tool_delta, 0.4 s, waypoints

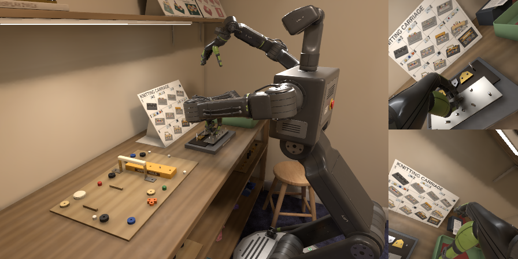R 90 189 1438, 0 100 0, -80 0 59, 96, tips 15 -12 123, 21 106 124, 4 106 125, -13 107 122, -28 104 102. L 96 516 1263, 0 100 0, 86 0 -51, 7, tips 15 -36 124, 23 -58 125, 6 -57 125, -10 -43 56, -22 -42 51. Base. Camera 574, -1 37 93, 100 1 0

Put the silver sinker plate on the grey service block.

R500500500t500500500 L500500507500500500493t502479492i498510496m500510495r500500500l500500500 B500500500
